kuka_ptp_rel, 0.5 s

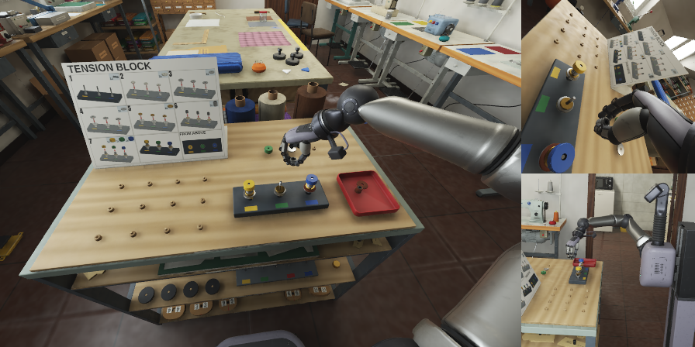R joints 138 56 50 102 -51 -52 -25, 498 -138 113, 2 1 -100, 56 83 2, 10, tips 13 27 104, 19 48 105, 5 51 105, -8 36 47. Torso joints 620. Base. Head -7 47. Camera 130 -11 472, 68 -8 -73, -12 -99 0

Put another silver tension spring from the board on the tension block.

PTP_REL {A1 -0.65, A2 1.19, A3 2.26, A4 6.22, A5 0.48, A6 0.01, A7 -2.49}
GRIP(0.0)
